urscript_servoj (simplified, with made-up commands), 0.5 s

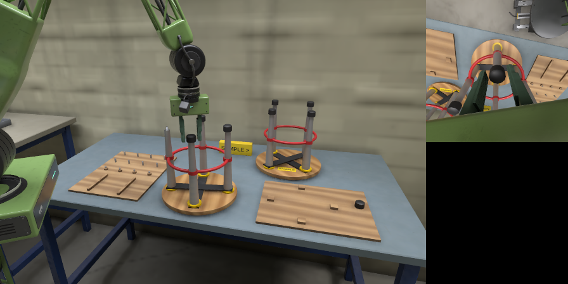R joints 0 24 132 0 23 -81, 614 1 250, 0 0 -100, -99 14 0, 39. Torso joints 655. Base. Camera 422 -827 584, 28 89 -37, 95 -31 -2
servoj([-0.0028, 0.4264, 2.3055, -0.0017, 0.4058, -1.4221])
rq_move(160)
set_torso([0.655])
set_base([0.000, 0.000, 0.0000])

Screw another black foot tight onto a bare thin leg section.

servoj([-0.0020, 0.4266, 2.3047, 0.0045, 0.4087, -2.2255])
